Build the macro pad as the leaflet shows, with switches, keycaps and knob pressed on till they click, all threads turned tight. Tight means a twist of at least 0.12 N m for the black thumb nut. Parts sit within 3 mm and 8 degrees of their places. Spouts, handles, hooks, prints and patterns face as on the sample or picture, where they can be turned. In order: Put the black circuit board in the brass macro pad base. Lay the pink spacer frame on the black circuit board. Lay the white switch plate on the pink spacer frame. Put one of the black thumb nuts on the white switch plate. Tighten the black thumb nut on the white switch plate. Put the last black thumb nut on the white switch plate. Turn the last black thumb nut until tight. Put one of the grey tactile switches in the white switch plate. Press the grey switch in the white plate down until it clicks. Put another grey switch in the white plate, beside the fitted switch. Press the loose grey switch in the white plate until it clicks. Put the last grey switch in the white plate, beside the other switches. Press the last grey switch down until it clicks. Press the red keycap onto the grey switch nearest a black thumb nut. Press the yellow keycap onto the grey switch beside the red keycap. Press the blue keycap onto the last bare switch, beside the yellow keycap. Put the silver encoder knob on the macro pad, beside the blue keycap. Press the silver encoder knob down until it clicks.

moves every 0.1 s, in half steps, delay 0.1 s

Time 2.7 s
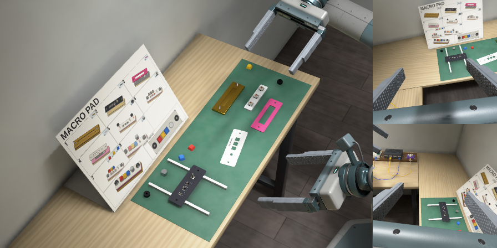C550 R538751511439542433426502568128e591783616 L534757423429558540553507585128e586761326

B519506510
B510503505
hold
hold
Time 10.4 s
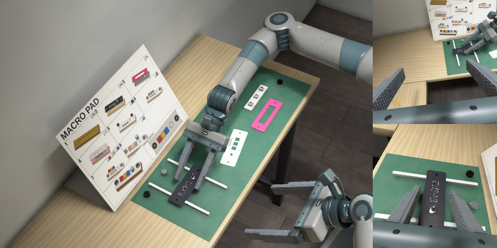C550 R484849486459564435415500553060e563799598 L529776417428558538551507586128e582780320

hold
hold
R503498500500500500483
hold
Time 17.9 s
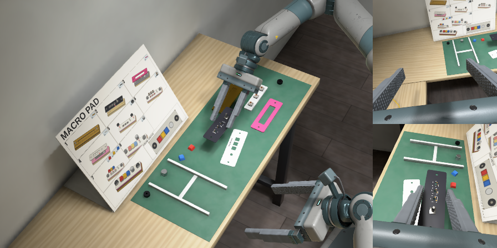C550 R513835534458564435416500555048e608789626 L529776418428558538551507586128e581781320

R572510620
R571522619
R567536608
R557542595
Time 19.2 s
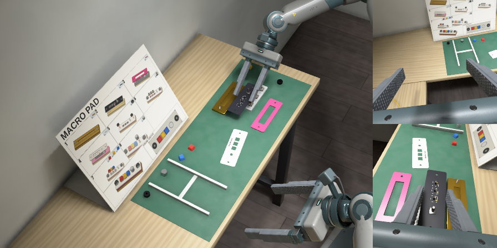C550 R532844567459564435416500554048e640782631 L529776418428558538551507586128e581781320

R472500516
R458500523
R450500527
R449500528502498501500
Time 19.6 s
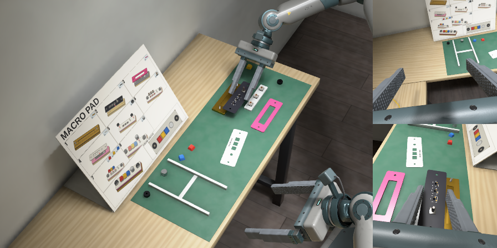C550 R527845569459564435416500554048e637783631 L529776418428558538551507586128e581781320

R457500524
R469500519
R482504509
R493508505
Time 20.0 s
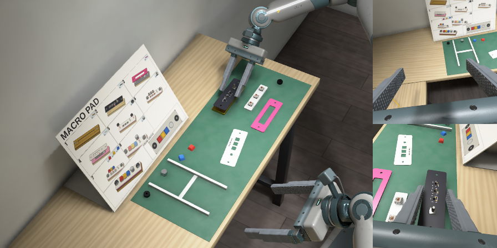C550 R520845573459564435415500553048e631785630 L529776418428558538551507586128e581781320

R499514502
R500518500
R501520498
R501520498
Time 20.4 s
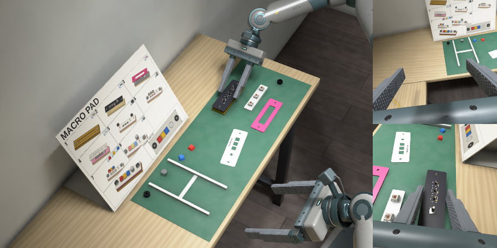C550 R519848574459564435415500553048e629785630 L529776418428558538551507586128e581781320

hold
hold
hold
hold
R501506498500500500510
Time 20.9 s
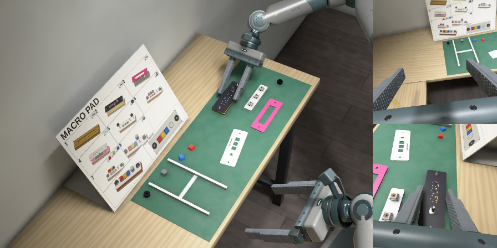C550 R519850574459564435415500553048e629786630 L529776418428558538551507586128e581781320

R501506498500500500509
hold
hold
R506490502
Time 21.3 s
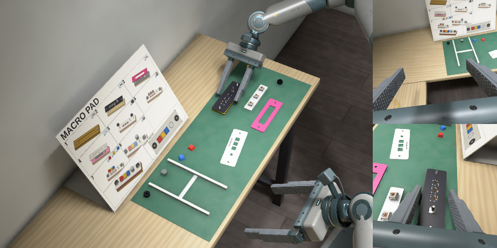C550 R519851574459563434415500553057e628786630 L529776418428558538551507586128e581781320

R509480508
R516460515
R524438525
R544430515503500500504
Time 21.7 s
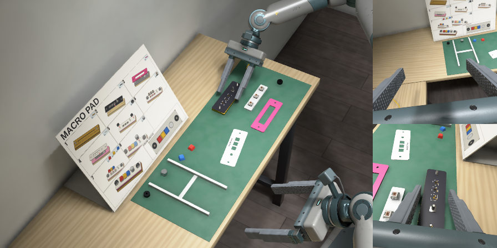C550 R520848575459563435415500553057e630785630 L529776418428558538551507586128e581781320

R574440488504500498500e572482504
R599462457504500498500e585482500
R615484434504500495500e592482497
R617502425504500495500
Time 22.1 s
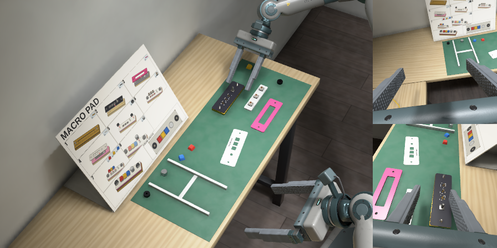C550 R530839575459565436415499553061e641782631 L529776418428558538551507586128e582781320

R613514424
R595520433503498497500
R572520450
R546514468501498498500
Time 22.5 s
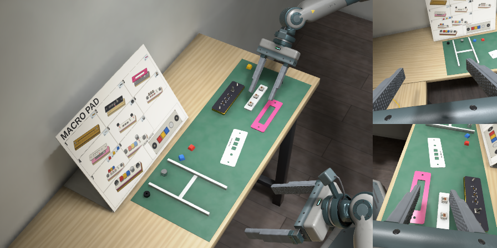C550 R548841563460567437416500553061e654778629 L529776418428558538551507586128e582781320

hold
hold
hold
hold
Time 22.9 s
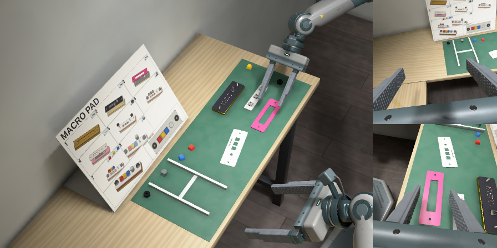C550 R553843559461568438415500553061e658777629 L529776418428558538551507586128e582781320

R499510492
R494524485
R490542477
R489550473
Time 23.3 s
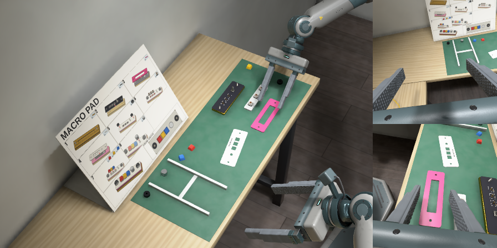C550 R552845558461568437415500553061e656777629 L529776418428558538551507586128e582781320

R490546474
R492534481
R496518489
hold
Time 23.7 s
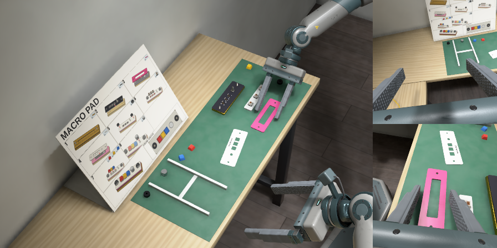C550 R551852554461568437415500553061e650778630 L529776418428558538551507586128e582781320

R500504497501500498482
hold
hold
R501504498
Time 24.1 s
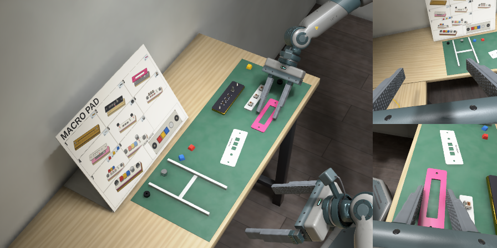C550 R550852554461568438415500553047e649779630 L529776418428558538551507586128e581781320

R501504498500500500500
hold
hold
hold
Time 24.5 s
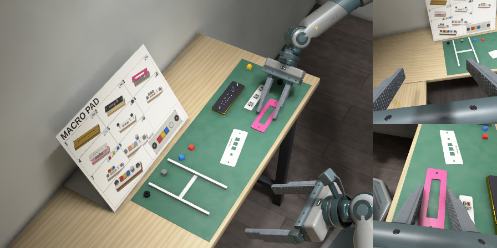C550 R550852554461568437415500553047e649779630 L529776418428558538551507586128e582781320

R501490498
R501472498
R496438502
R488414508e516500500
R457420527
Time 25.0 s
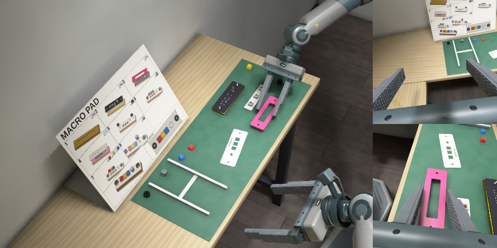C550 R550847554462568438415500553047e650778630 L529776418428558538551507586128e582781320

R423444548
R398480562499502502500
R394506564
R416518553
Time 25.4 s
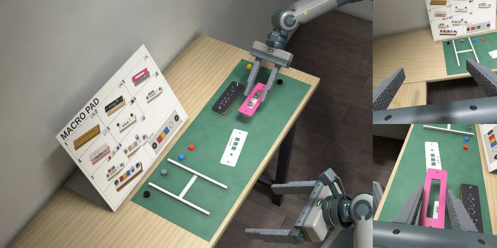C550 R538839562462568437415501553047e645780630 L529776418428558538551507586128e582781320

R441518537
R468510520
hold
hold
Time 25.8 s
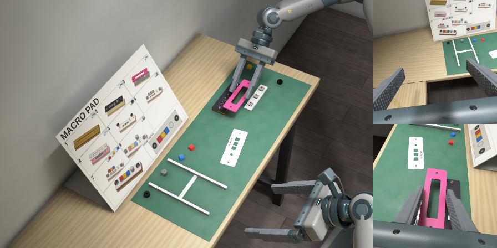C550 R528842568461567437415500553047e637782631 L529776418428558538551507586128e581781320

hold
hold
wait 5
R495500503
R485500509
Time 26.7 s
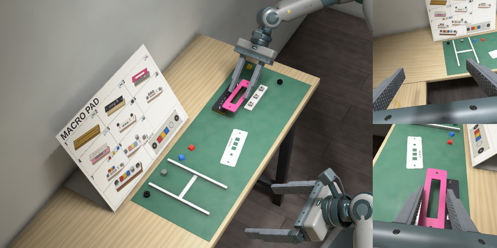C550 R528842568460568438416500554047e636783631 L529776418428558538551507586128e582781320

R472502519
R461502525499500502500
R463500527
R470500522
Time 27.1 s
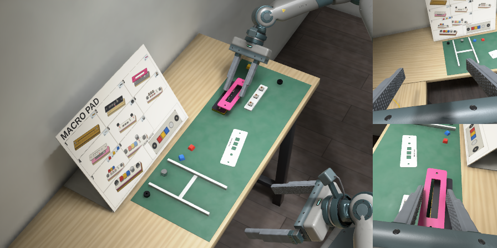C550 R523843572460567437415500553047e633783630 L529776418428558538551507586128e582781320

R481504513
R492508507
R499512502
R501516498
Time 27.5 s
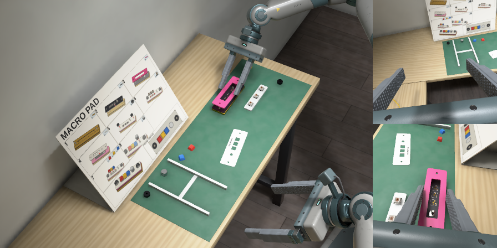C550 R520844574460567437416500554047e630784630 L529776418428558538551507586128e582781320

R503520497
R503522497
R501522498
R501518498
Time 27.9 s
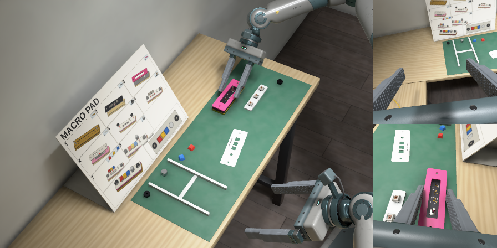C550 R520847574460567437415500553047e629785630 L529776418428558538551507586128e582781320

R501512498
hold
hold
hold
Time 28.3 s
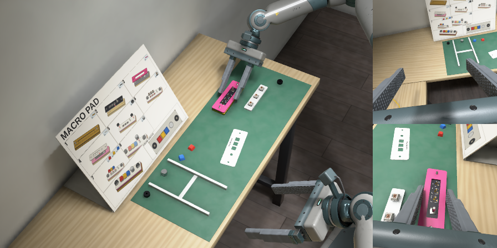C550 R520849574460567437416500554047e629785630 L529776418428558538551507586128e582781320

R501506498501498498510
R501506498501498498509
hold
R501498498500500500500
R506490502
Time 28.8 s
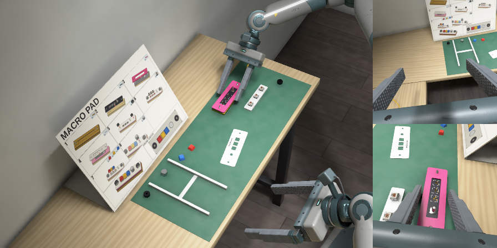C550 R519850574461567437415500553056e628785630 L529776418428558538551507586128e582781320

R508480506
R513462513
R519440521501500498500
R520434504509498495504
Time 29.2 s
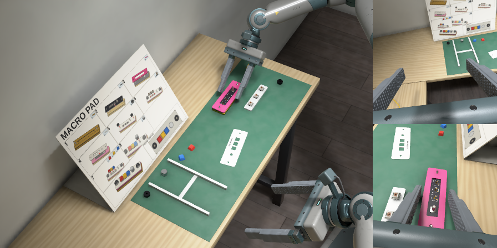C550 R520848575461567437415500553056e629785630 L529776418428558538551507586128e582781320

R516446464520494488500
R508466424529490483500
R501482398538490479500
R498492388540490479500
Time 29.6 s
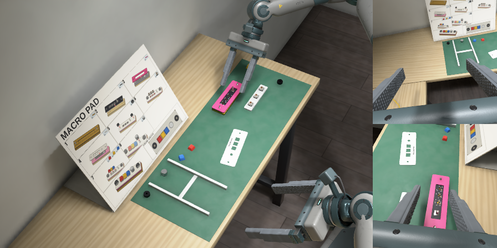C550 R523839571466574442414500551060e628784630 L529776418428558538551507586128e582781320

R498494385543490478500e360514469 Le502502501
R500496386543490478500
R498498388542490480500
R500504389544490481500
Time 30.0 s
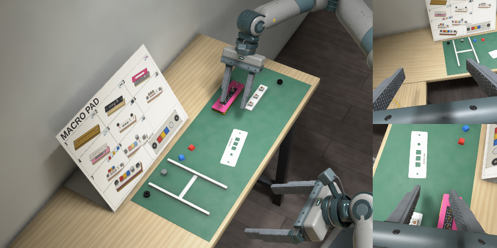C550 R522839553480589459411500545060e608787626 L529776418428558538551507586128e582781320

R500510392544490481500
R503516394544488481500
R504522400542490483500
R504522416537490486500
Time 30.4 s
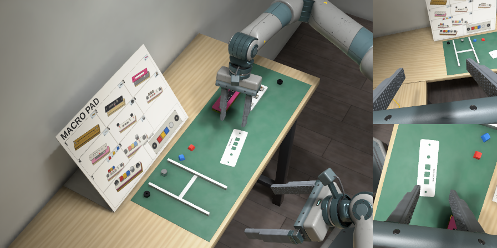C550 R522840536492598481408500540060e581786614 L529776418428558538551507586128e582781320

R503518436529492490500
R504512460518496494500
R504506480
hold
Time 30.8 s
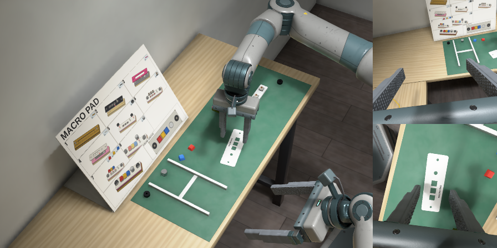C550 R522844524499600498407500536060e563786599 L529776417428558538551507586128e582781320

hold
hold
hold
R501512498
R503524500
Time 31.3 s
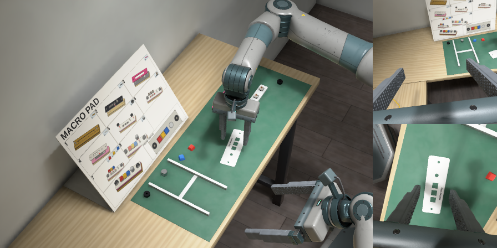C550 R522844523500600500407500536060e562786598 L529776417428558538551507586128e582781320

R502542501
R503552503
R502548501e502516501
R503536500e498512496
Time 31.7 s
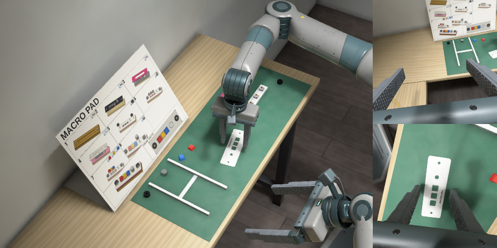C550 R522850523500600500407500536060e562789598 L529776417428558538551507586128e582781320

R502520501500498500500
hold
hold
R503500500500500500500
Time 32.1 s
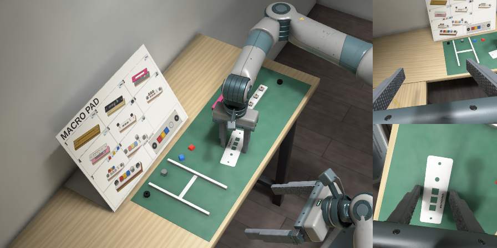C550 R522854523500600500406500535060e562790598 L529776417428558538551507586128e582780320

hold
R503500500500500500483
hold
hold
hold
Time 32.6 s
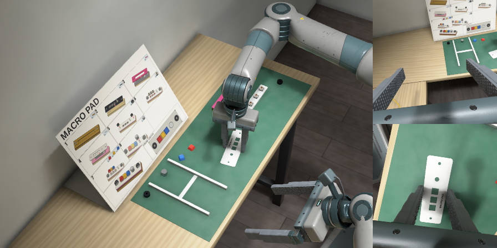C550 R522854523500600500406500535048e562790598 L529776417428558538551507586128e582781320

hold
R502500501500500500494
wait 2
R500488500
R502474501
R502444501500504500500
R503420505500512500500
R505418517500538500500
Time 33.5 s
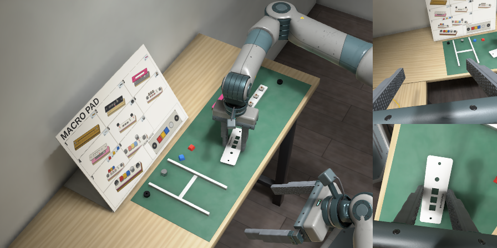C550 R522851523500600500407500536048e562789598 L529776417428558538551507586128e582781320

R508432532500566500500
R509456546500592500500
R509474556500610500500e535484533 Le500504500
R509488559501618498500e539488537
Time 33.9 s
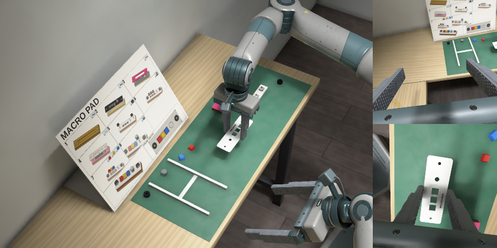C550 R523840527500600500421500562048e565784601 L529776417428558538551507586128e582781320

R509496559501622498500
R509498559500622500500
R511498560500624500500
R511498560500624500500
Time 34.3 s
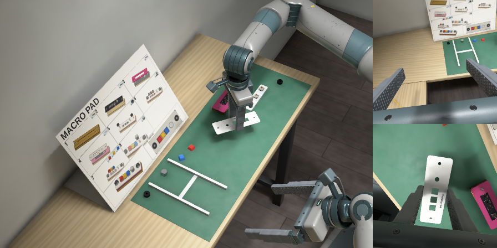C550 R524839537500600500477500597048e571782607 L529776417428558538551507586128e582780320

R511498560500624500500
R511500560501622498500e541496528
R511502560503622500500
R511504560503624500500
